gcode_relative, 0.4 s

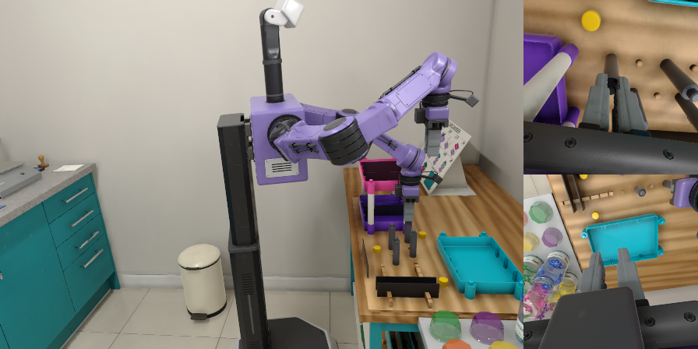R 440 -360 1217, 0 0 -100, 19 98 0, 18. L 460 -173 927, 0 0 -100, -28 -96 0, 11. Base. Camera -27 -1362 1550, 0 94 -33, 100 -4 -9

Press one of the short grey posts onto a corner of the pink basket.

T2 G91 G1 X-0.3 Y0.1 Z78.4 A0.0 B0.0 C0.0 S0.0
